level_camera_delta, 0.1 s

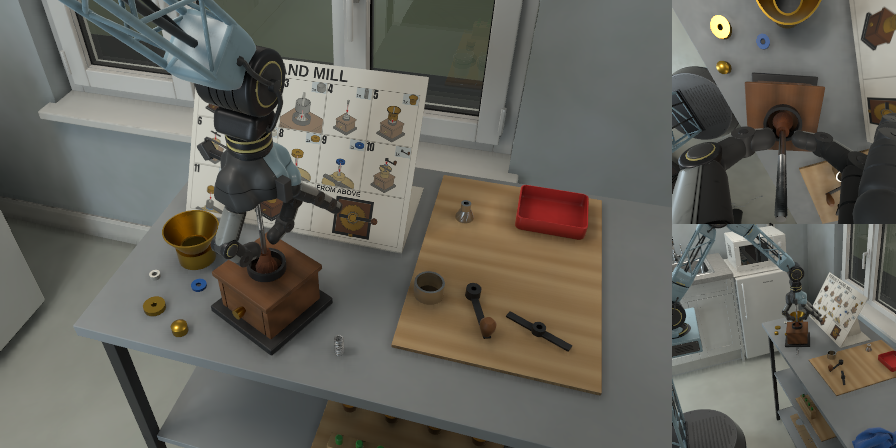R -124 636 677, 0 100 0, 65 0 76, 19, tips 0 -23 158, 30 123 158, 0 20 160, -30 125 157. Base. Camera 769, -2 66 75, 100 3 0

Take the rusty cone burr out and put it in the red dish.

R501508499500500500491t500505500i500501499m500495500r500499500
